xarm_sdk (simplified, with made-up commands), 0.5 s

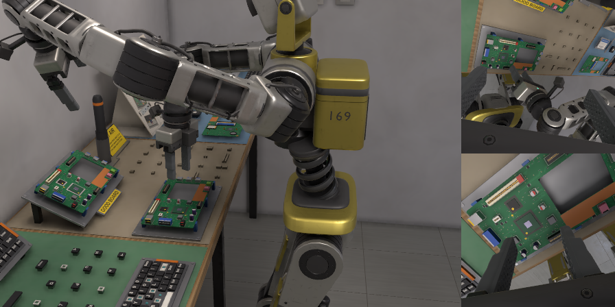R 312 27 979, 3 0 -100, -36 -93 -1, 50. L 475 181 1243, -9 -54 -83, 16 -83 53, 110. Base. Camera -37 1197 1569, 17 -90 -41, -98 -18 -2
right.set_servo_cartesian([312.4, 27.0, 979.4, -179.4, -1.4, -21.3])
right.set_gripper_position(384)
left.set_servo_cartesian([474.5, 180.5, 1242.8, 147.8, 9.6, 5.1])
left.set_gripper_position(850)
base.move(0.0, 0.0, 0.0)

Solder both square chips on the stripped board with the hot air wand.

right.set_servo_cartesian([409.6, -54.2, 1079.4, -175.8, -1.6, -69.4])
left.set_servo_cartesian([474.5, 180.4, 1242.9, 147.8, 9.6, 5.2])
